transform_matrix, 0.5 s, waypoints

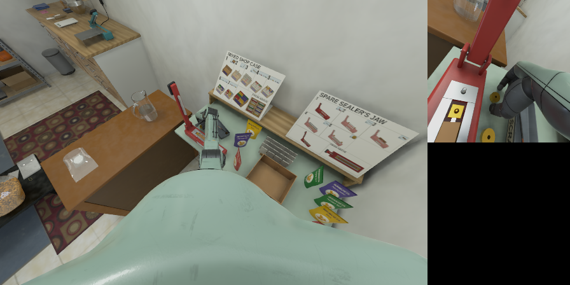R 778 8 778, 0 0 -100, 91 41 0, 25, tips 19 25 148, 20 87 150, 8 53 90, -13 48 80. Camera 98 -8 1644, 51 -6 -86, -12 -99 0
matrix: -0.406 0.914 -0.003 0.778 0.914 0.406 -0.002 0.008 0.000 -0.004 -1.000 0.778; gripper: 0.025; thumb: 0.019 0.025 0.148; index: 0.020 0.087 0.150; middle: 0.008 0.053 0.090; ring: -0.013 0.048 0.080

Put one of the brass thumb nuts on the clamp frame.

matrix: -0.406 0.914 -0.001 0.777 0.914 0.406 -0.001 0.008 -0.001 -0.002 -1.000 0.769; gripper: 0.021; thumb: 0.020 0.030 0.148; index: 0.020 0.084 0.150
